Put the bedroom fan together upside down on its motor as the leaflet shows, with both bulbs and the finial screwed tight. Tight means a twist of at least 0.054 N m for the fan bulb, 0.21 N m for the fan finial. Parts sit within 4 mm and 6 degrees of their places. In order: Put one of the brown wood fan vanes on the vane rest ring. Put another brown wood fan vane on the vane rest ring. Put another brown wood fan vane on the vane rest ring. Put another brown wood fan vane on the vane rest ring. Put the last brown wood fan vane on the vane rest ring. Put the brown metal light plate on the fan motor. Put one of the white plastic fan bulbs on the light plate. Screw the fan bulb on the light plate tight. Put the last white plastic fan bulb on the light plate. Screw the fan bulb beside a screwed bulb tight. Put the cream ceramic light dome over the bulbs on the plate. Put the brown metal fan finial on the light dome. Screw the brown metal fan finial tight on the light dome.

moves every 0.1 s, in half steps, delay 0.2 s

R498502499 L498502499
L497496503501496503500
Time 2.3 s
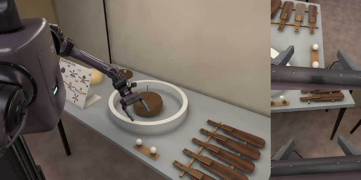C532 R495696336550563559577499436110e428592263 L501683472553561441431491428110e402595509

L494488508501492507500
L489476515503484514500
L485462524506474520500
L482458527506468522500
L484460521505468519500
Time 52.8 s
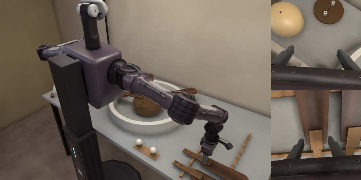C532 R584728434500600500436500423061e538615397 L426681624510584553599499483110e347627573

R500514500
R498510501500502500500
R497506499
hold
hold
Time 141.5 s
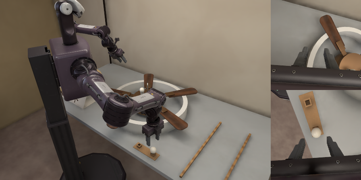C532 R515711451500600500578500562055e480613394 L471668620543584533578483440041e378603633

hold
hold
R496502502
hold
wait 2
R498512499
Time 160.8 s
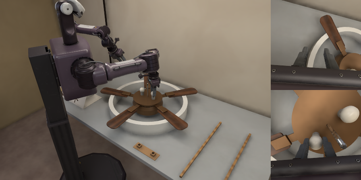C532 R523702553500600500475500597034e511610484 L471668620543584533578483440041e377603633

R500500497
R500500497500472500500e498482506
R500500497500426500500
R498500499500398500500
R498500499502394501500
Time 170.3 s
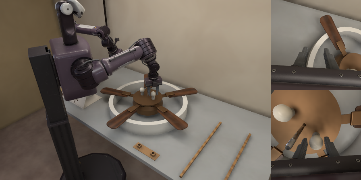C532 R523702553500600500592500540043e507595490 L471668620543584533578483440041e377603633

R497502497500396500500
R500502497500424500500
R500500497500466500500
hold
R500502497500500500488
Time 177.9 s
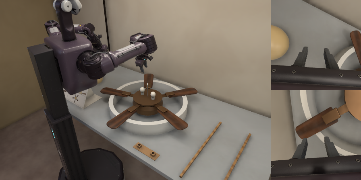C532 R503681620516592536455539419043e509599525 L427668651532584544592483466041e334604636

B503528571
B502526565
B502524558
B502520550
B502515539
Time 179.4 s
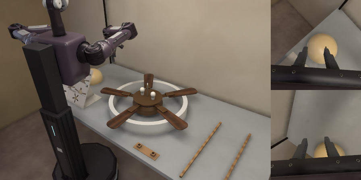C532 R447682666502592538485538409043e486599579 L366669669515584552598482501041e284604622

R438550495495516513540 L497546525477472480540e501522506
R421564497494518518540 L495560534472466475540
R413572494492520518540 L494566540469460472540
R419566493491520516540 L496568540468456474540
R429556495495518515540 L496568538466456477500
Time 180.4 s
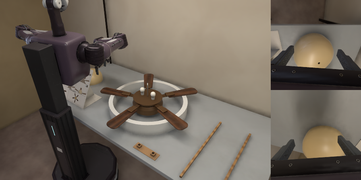C532 R416707664491595530455523414110e470619590 L363702689527595515558471576110e292608632

L498522511487486497500
L500510502495494497500
L500502498
hold
hold
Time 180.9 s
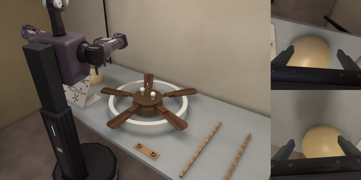C532 R416707664491595530455523414110e470618590 L363707692531595508546477586110e296609635

hold
hold
L502500498
hold
L501500496
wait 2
R499510496 L502510498
R497522497 L501522496
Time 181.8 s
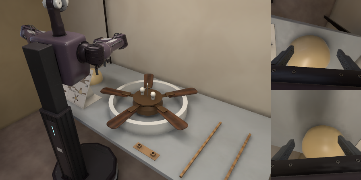C532 R416707664491595530455523414110e470618590 L363707692531595509546477586110e296609635

R495538497 L501538494
R494550499e479520507 L503550495500498502500
R493560497 L505558493
R494560499 L507558492
R494554499 L508554490
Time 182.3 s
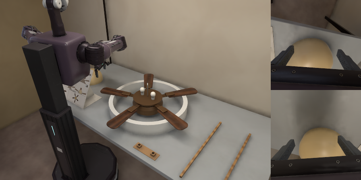C532 R415716664491595530455523414110e466624591 L364717691530595509546478586110e299613638

R492544500 L508546492
R490538500500500500500 L508538492
R490532502 L508530492
R489524505 L512522491
R489514505 L514516491
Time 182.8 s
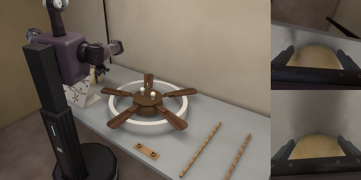C532 R412729665490595530455522414110e460632591 L366730690530595509546478586110e304618641

R487508505 L516508490
R485504505 L516502488
R483500506 L516500488
R479500509 L519500486
R477500509 L523500485
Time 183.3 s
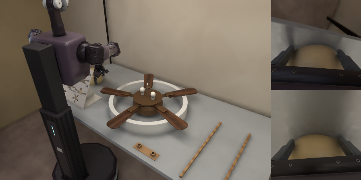C532 R410732666492595529455522413110e455633592 L368733689528595510545478586110e306619641

R475500509 L525500484
hold
hold
R475496509 L525496484
R475482509e488482503 L525484484e502490502
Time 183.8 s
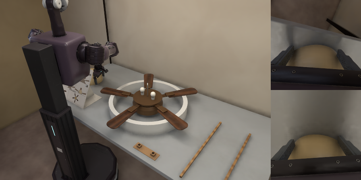C532 R410732666493596528455522413110e453633592 L368733689527596511545478586110e306619642

R475464509e488464503 L525464484e502472502
R473444508e496454501 L525448482e502458502
R475440506e500456502 L526444480e502458502
R475448506e496462501 L527452482e505464503
R475454507e494462499 L525458482e507464505
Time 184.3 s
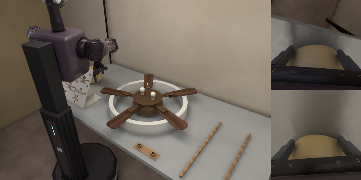C532 R410723667494596527456522413110e453624592 L368723689526596511545478587110e305611641

R473456508e492462500 L525460484e509462504
R473464508e488466501 L525468484e514466507
hold
hold
hold
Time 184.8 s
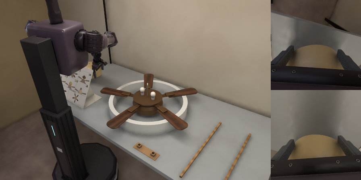C532 R410715667494596527456522413110e452615592 L368715689526596511545478587110e306602641

hold
hold
hold
B500499499
R475490508 B500498496
B500497493
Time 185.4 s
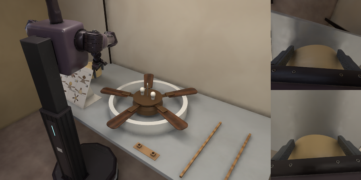C532 R410716667494596527456522413110e452615592 L368716689526596511545478587110e306602641

B500497491
B499496489
B499494487
B499494486
B500494485
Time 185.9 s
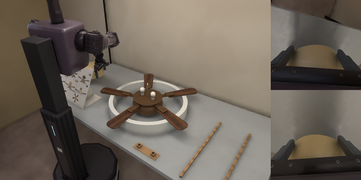C532 R417716664495596527452522415110e457615588 L376716688527596510548478585110e312602643

B500493484
B499493484
B499493484
B500494484
B500494486
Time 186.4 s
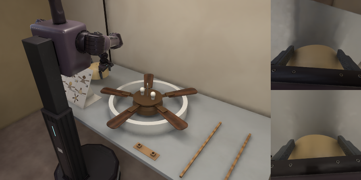C532 R428716660497596528447522418110e463615581 L389716686527596508553478582110e322602645

B499495487
B499495489
B500496491
B500497494
B500499496
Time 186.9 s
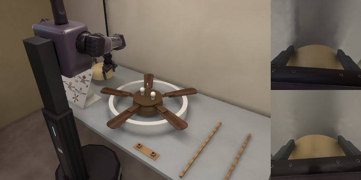C532 R437716656498596528444522420110e467615576 L398716684528596507557478579110e329602646

hold
B500499497
B500497493
B499495488
B499494486
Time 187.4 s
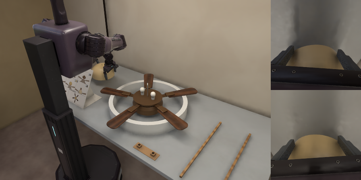C532 R439716655499596528442522421110e469615574 L401716683528596507558478578110e332602646

R479490511 B500494487
B500495489
B500497492
hold
hold
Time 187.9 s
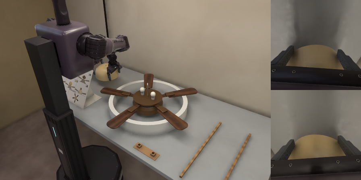C532 R448716650500596528439522424110e473615569 L411715680528596505562478576110e340602647

hold
hold
hold
hold
hold
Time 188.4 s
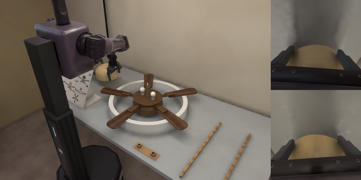C532 R447716650500596528439522424110e473615569 L410716680528596505562478576110e339602647

hold
R475490513 L521494478
R477482513 L522484477
R478470510 L524474476
R479452507 L526458475495506494500
R482440504508502507500 L528444470
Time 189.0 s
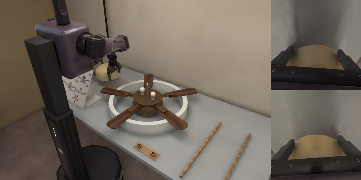C532 R447714650500596528439522424110e474614569 L411714680528596505562478576110e338601647

R489426496 L536428462495506494500
R496416486508502507500 L543422454
R504418474508504507500 L551422444495508494500
R510426465509504509500e558458467 L560430433495510494500
R519436454509504509500 L567440426493510494500
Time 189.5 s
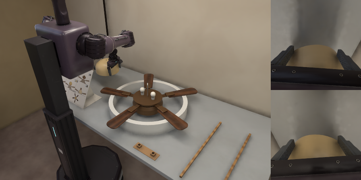C532 R451698645501596528438522425110e487604564 L414698676528596505563477575110e334596645

R524446447506506508500 L574452416493510494500e534480511
R528458441508506507500 L578462410495510494500e545480513
R532464440508506507500 L582468408494510492500
R533468437508506507500 L583472406492510493500
R533470437508506507500 L582474404494510492500
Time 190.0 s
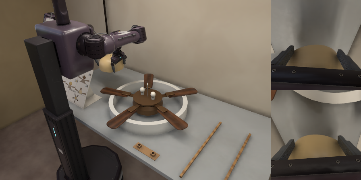C532 R463685627502596528434522429110e505596548 L429685660528596504567478571110e342591648

R533472437508504507500e545486420 L582474404494510492500
R534472439508506507500e538486415 L582474404494510492500
R536472438508506507500e534488410 L582474404494510492500e576490503
R536472438508506507500e529490408 L582474404492510493500
R538472439510506507500e523486400 L584472403494510492500
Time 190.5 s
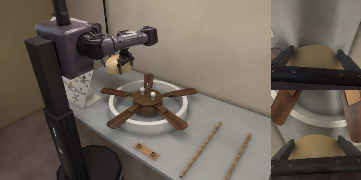C532 R479680606504596528429522433110e517593525 L446680640528596502571478567110e360589650

R536476438510504507500 L580476400494510492500
R536472440510504507500 L579472403494510492500
R536472440508504507500 L579474403492510493500e581494481
R537474442507504506500 L579474403491510491500e581492475
R537474442509506505500 L579474403491510491500e578492469
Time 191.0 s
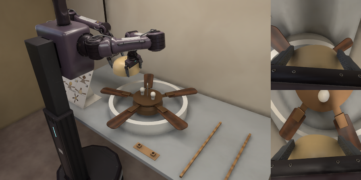C532 R494674584505596528425522437110e521590497 L464674621527596500575479562110e382587647

R536474440509506505500 L578474401492510493500e579494462
R537474442509504505500 L578472401493510490500
R537476442509504505500 L576474400491510491500
R537480442507504506500 L576476400491510491500
R537490446508504503500 L573486404491508491500
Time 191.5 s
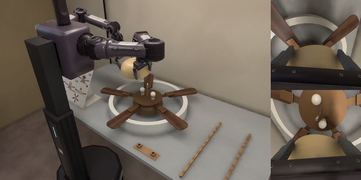C532 R510668563506596528421522442110e513593469 L482669601527596499579479557110e403584637

R534500449508504503500 L569498405491508491500
R526516460 L561514416491508491500e555514447
R517532470509502505500 L552530426e543518454
R509550485 L538546439491506491500
R499560498506500504500 L528556450
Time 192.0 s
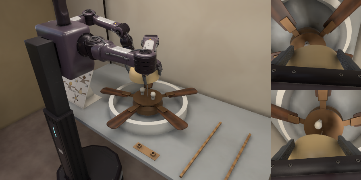C532 R523670544508596528419522446110e503596452 L497671584527596498582479553110e419587623

R491564509 L519562460
R486564517 L515562469
R483558521 L511556471
R483550521 L509548472
R482540519 L508536470492502493500
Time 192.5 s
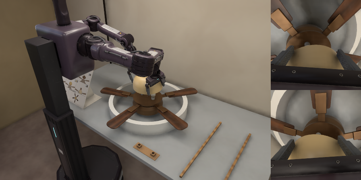C532 R526688540508596527418522448110e503597453 L501689580527596497583479552110e422597618

R482528519 L508526470
R483516521 L509516472
R483508521 L509508472
R484500523 L510500474
R484496523
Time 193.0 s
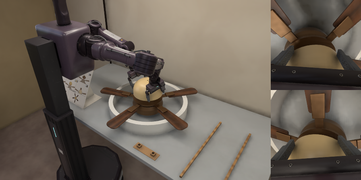C532 R526698539508596527418522448110e505598455 L501698580527596497583479552110e423602617

hold
hold
R482496523 L508496474
R483498525 L507498477
R482502528 L508502479
R482504528509498505500 L508504479
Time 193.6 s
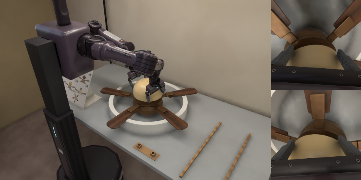C532 R526698540508596527418522448110e506598456 L501699580527596497583479552110e423603617

R483504525 L509504476
R484504523 L510504474
R483504521 L509502472
R484502523 L509500472
R482500523
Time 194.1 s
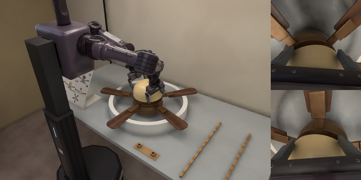C532 R526701541508596528418522448110e507598457 L501702581527596497583479552110e423604617

R482498523
R482496523509496505500
hold
hold
R482496523 L510494474
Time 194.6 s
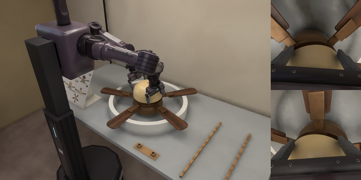C532 R526702541508596528418522448110e507598458 L501703581527596497583478552110e423605617

R482500523 L510498474e506498493
R482504523 L509502472
R484504523 L509504472
R483506521 L509506472492502493500
R483506521 L510504474
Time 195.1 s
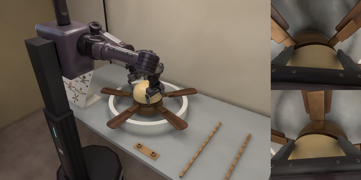C532 R526704541508596528418522448110e507598458 L501704581527596497583478552110e423605616

R482504523 L510502474
R482500523 L508500474
L509498472
hold
hold
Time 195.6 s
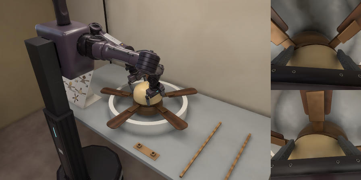C532 R526706541508596528418522448110e508599459 L501706581527596496583478552110e423606616

R484498518 L506496475
R485498516 L505496478
R491498509 L501496487
R495498502 L497496493
R501494493 L491492504
R506490484 L487488515
